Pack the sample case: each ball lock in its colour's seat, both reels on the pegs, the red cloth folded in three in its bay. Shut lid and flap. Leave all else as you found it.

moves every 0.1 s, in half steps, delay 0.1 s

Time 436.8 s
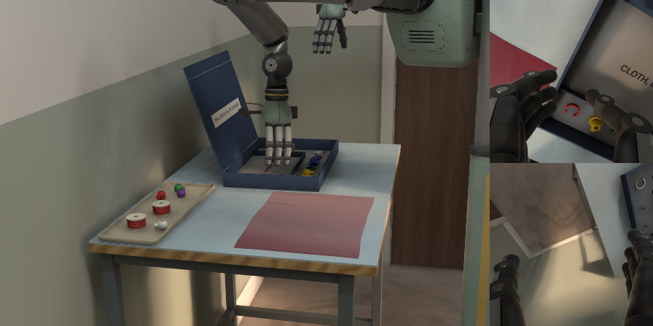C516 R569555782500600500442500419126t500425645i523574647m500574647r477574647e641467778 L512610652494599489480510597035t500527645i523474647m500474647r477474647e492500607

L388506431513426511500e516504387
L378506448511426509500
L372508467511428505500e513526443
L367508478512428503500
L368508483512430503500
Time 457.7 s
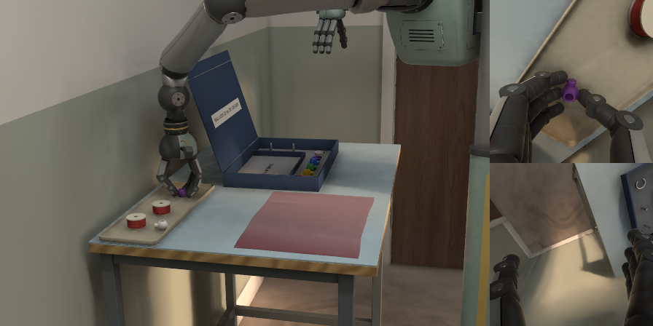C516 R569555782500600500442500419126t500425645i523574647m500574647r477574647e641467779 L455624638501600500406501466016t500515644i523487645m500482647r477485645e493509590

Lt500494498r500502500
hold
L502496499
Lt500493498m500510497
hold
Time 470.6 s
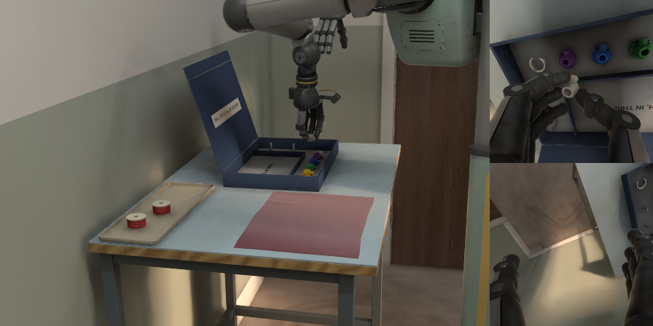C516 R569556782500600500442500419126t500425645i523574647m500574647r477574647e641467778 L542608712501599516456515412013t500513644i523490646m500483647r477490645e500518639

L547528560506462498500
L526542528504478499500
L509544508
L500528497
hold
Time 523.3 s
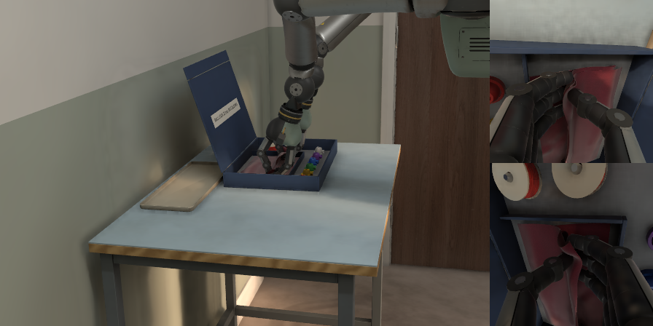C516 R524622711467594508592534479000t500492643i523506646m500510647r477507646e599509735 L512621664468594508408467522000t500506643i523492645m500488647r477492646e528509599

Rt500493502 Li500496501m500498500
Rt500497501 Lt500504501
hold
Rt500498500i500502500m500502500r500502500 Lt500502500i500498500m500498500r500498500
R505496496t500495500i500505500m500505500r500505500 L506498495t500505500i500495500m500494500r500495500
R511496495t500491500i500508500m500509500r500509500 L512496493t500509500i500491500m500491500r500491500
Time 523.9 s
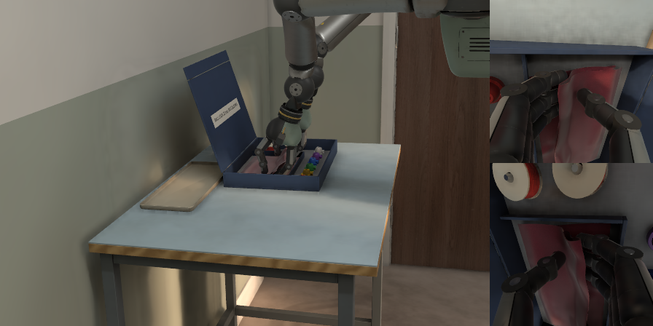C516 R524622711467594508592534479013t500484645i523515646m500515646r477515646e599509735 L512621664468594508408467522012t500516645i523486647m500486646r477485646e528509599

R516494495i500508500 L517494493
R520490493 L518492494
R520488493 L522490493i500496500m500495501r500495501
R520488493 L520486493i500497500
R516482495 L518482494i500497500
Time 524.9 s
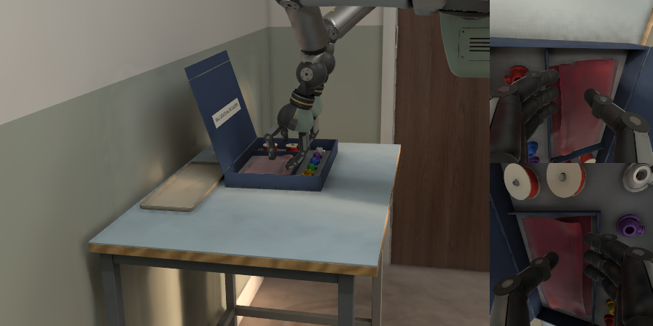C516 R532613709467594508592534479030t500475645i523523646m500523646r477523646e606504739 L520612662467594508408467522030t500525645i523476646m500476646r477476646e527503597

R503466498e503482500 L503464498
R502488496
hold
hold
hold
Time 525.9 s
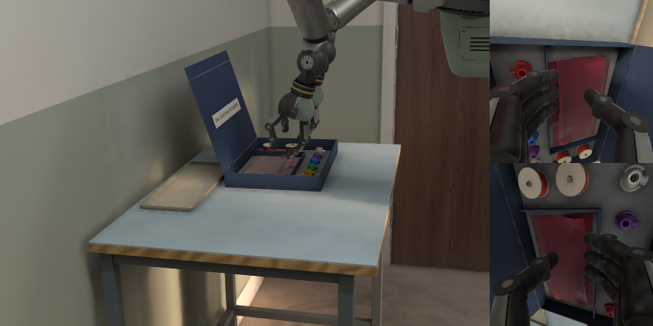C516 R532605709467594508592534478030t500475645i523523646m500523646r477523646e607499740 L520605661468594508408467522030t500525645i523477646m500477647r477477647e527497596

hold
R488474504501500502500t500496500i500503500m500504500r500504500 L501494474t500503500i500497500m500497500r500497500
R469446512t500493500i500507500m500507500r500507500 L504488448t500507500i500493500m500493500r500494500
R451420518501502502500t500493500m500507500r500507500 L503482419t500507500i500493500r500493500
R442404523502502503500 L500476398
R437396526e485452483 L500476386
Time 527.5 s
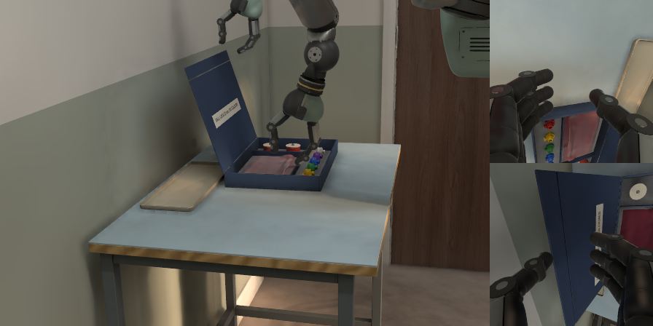C516 R488543728461592510589540477044t500468645i523530646m500530647r477530646e590474721 L521595614468594508408467522044t500532645i523470647m500470647r477470647e517486555

R458542511
R491554504
R516556498t500502500i500499500m500498500r500499500
R532550494t500506500i500496500m500495500r500495500
R536540491
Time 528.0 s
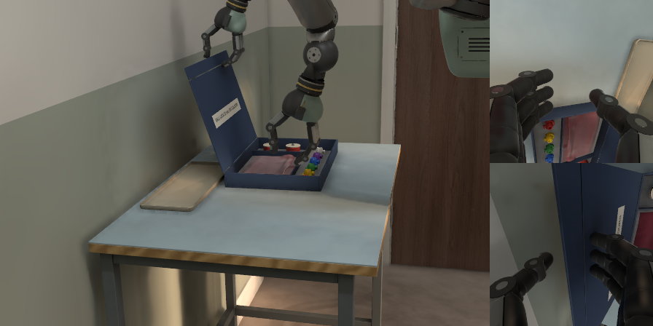C516 R479555731461592511589540478044t500468645i523530646m500530647r477530646e582482716 L521595614468594508408467522044t500532645i523470647m500470647r477470647e517486555

R527524493t500506500i500496500m500495500r500495500
Rt500500499i500496500m500495500r500495500
Rt500498500i500496500
Rt500503499i500500501m500499500r500499500
Rt500507499i500499500m500499500r500499500
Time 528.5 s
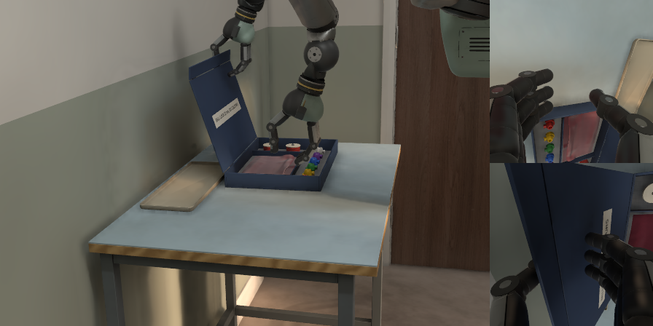C516 R484561730461591510589540477033t500473645i523524646m500523646r477523646e586484721 L521595614468594508408467522044t500532645i523470647m500470647r477470647e517486555

Rt500511497i500498499m500498499r500498499
hold
Rt500508498i500497499m500497499r500497499 L503498500
Ri500497500m500497500r500497500
Rt500494502i500500501m500501501r500501501
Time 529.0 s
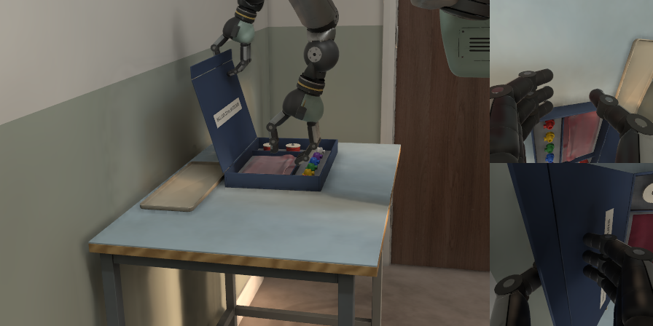C516 R484561730461591510589540477021t500482643i523522646m500521646r477521646e586484721 L521595614468594508408467522044t500532645i523470647m500470647r477470647e517486555

Rt500492503
hold
R512494496t500497501
R537488490e527486520
R563484484501500502500e550482538 L502498499
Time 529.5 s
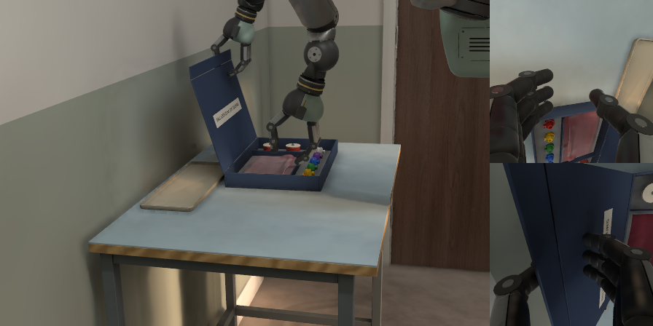C516 R485561729461592510589540477028t500476645i523522646m500522646r477522646e587483722 L521595614468594508408467522044t500532645i523470647m500470647r477470647e517486555

R579484482501500504500e564484547
R586488479501500504500
R592494477502500506500
R595502475502500506500
R603510474501500504500
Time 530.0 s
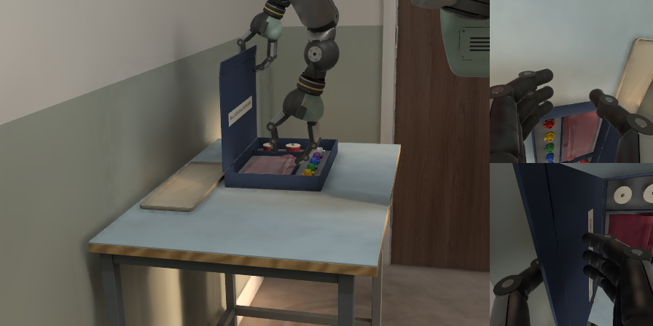C516 R506558724457590512587544478028t500476645i523522646m500522647r477522646e606480735 L521595614468594508408467522044t500532645i523470647m500470647r477470647e517486555

R606520472501500504500e578514535
R604534473e570518528
R600546474e559526523
R593558474
R584568476
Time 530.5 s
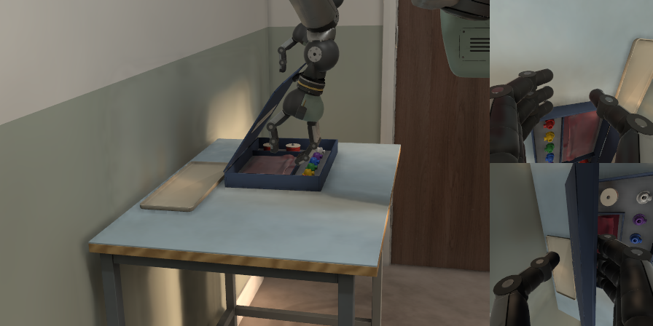C516 R534566717454588512585547478028t500476645i523522647m500522647r477522647e627485745 L521595614468594508408467522044t500532645i523470647m500470647r477470647e517486555

R576580479
R570586481
R566588482
R558588485
R545584487
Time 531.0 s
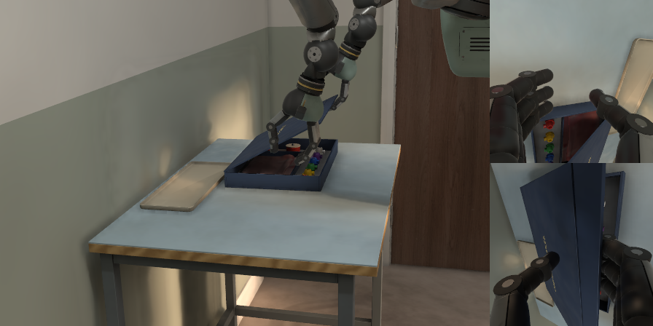C516 R552586712455588512585547478028t500476645i523522647m500522647r477522647e639497749 L521595615468594508408467522044t500532645i523470647m500470647r477470647e517486555

R532578489e512548503
R522568493e512548499
R518558494e506536498
R514544495e502524499
R509534496
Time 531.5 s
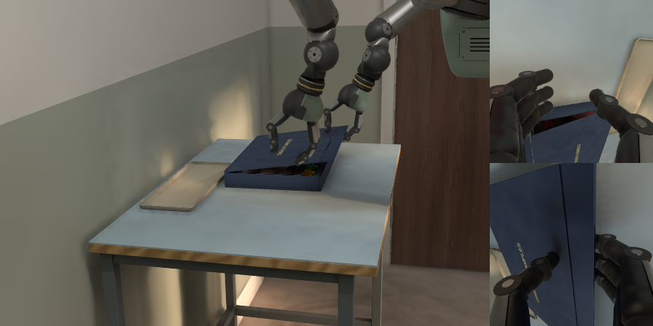C516 R562610710455588512586547478028t500476645i523522647m500522647r477522647e642510749 L521595615468594508408467522044t500532645i523470647m500470647r477470647e517486555

R506524495
R505514496
R503510498
R503508498
R502506496
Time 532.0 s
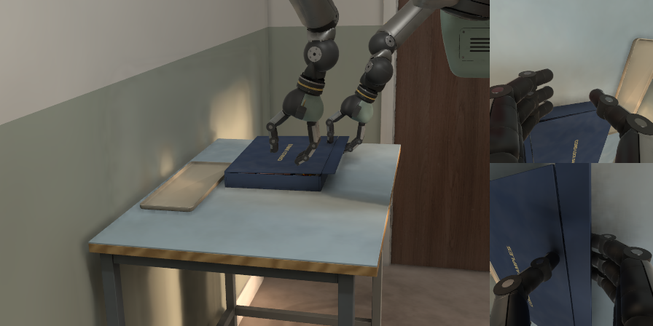C516 R564617709455588512585547478028t500476645i523522647m500522647r477522647e642513749 L521595615468594508408467522044t500532645i523470647m500470647r477470647e517486555

R502504496
R503504498
R503504498
hold
hold
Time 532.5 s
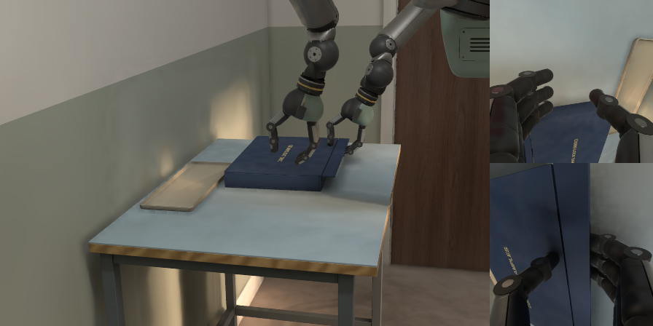C516 R564618709454588512585547478028t500476645i523522647m500522647r477522647e642514749 L521595615468594508408467522044t500532645i523470647m500470647r477470647e517486555

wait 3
Rt500502500 L500500497
hold
hold
R518492494502500503500t500501500i500501500m500501500r500501500
R530482490502500506500t500496500i500505500m500505500r500505500e550508501
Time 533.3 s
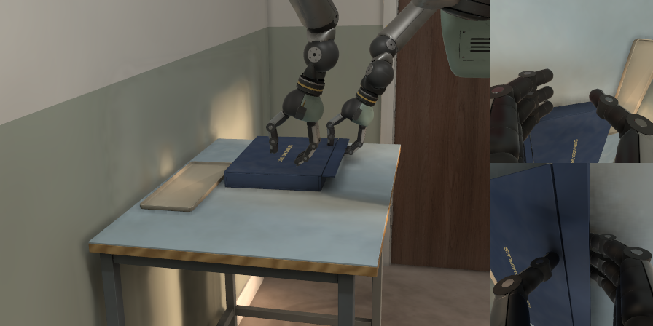C516 R564618709454588512585548478028t500476645i523522647m500522647r477522647e642514749 L521595614468594508408467522044t500532645i523470647m500470647r477470647e517486555

R520464493t500492500i500508500m500508500r500508500
R497452500501500502500t500488500i500511500m500511500r500511500
R472468506t500489500i500510500m500510500r500510500
R457496509
R468520506i500503500r500503500
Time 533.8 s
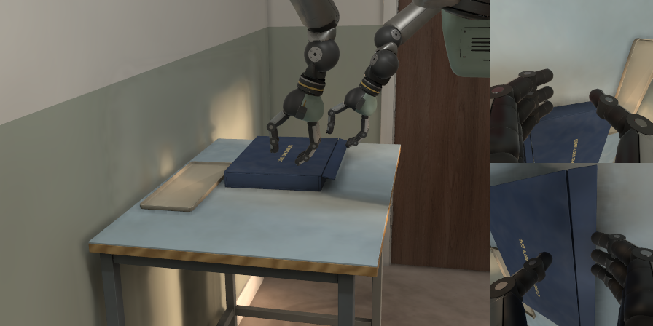C516 R564611709452587513584550478050t500466645i523533647m500533647r477533647e648513749 L521595614467594508408467522044t500532645i523470647m500470647r477470647e517486555

R486530501
R493528500
R488520501
R484514502
R483508500
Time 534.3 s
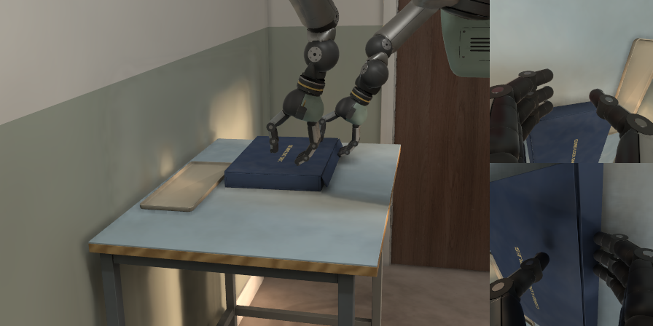C516 R559618711452587513584550478054t500463645i523535647m500535647r477535647e642516749 L521595614467594508408467522044t500532645i523470647m500470647r477470647e517486555

R490502500
R499496498
R514482495
R528464492500500500500t500498500i500502500m500501500r500501500
R538438487496500488500t500495500i500505500m500505500r500505500
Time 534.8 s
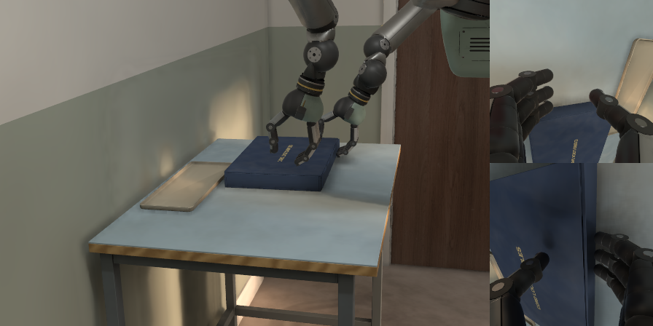C516 R559616710452587513584550478055t500463645i523536647m500536647r477536647e641516749 L521595615468594508408467522044t500532645i523470647m500470647r477470647e517486555

R539416486493500473500t500493500i500507500m500507500r500507500e482448503
R536406488492500462500i500506500
R531408492491500457500
R525428494493502463500
R519448496495502474500
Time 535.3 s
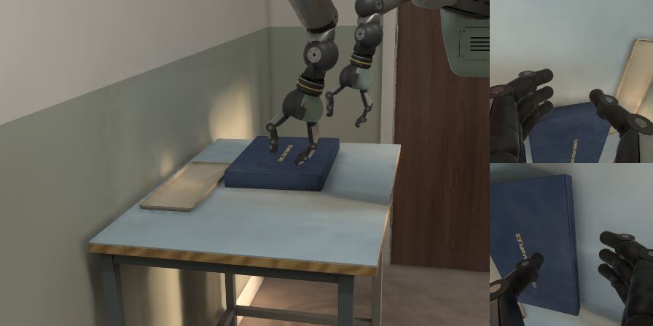C516 R569594708477597505594523476068t500457645i523542647m500542647r477542647e638503749 L521595614468594508408467522044t500532645i523470647m500470647r477470647e517486555

R510472497497500485500t500499500
hold
hold
hold
hold
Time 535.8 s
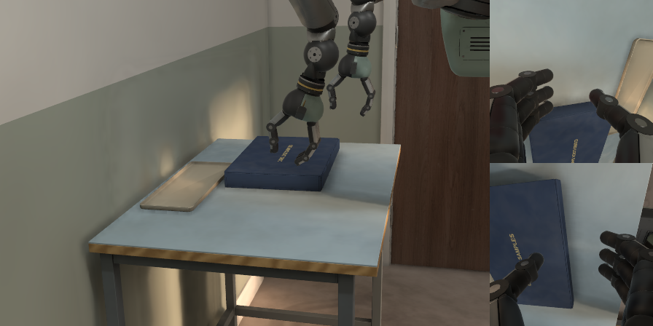C516 R571590708486599503596514475069t500456645i523543647m500543647r477542647e634499749 L521595615468594508408467522044t500532645i523470647m500470647r477470647e517486555

hold
R501498494
R500500493
R499500496
hold
hold
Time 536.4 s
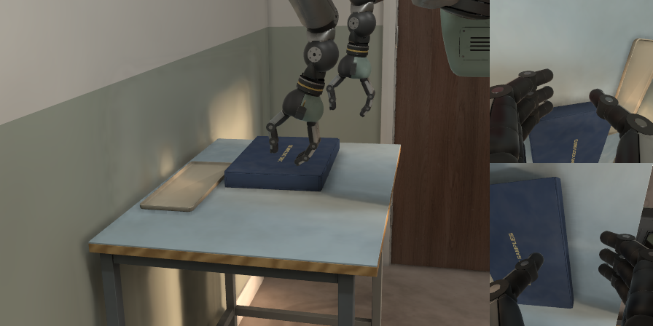C516 R570590707487599504596514475069t500456645i523543647m500543647r477542647e633499748 L521595614468594508408467522044t500532645i523470647m500470647r477470647e517486555

hold
hold
hold
hold
hold
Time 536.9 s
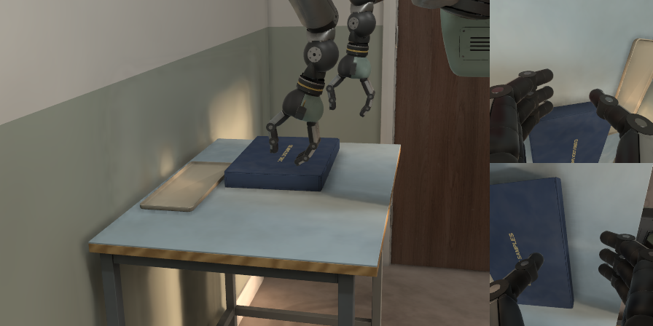C516 R570590707487599503596514475069t500456645i523543647m500543647r477542647e634499748 L521595614468594508408467522044t500532645i523470647m500470647r477470647e517486555

hold
hold
hold
hold
hold
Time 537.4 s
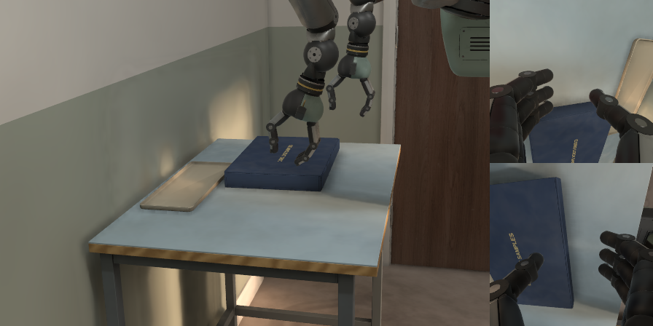C516 R570590707487599503596514475069t500456645i523543647m500543647r477542647e634499748 L521595614468594508408467522044t500532645i523470647m500470647r477470647e517486555

done
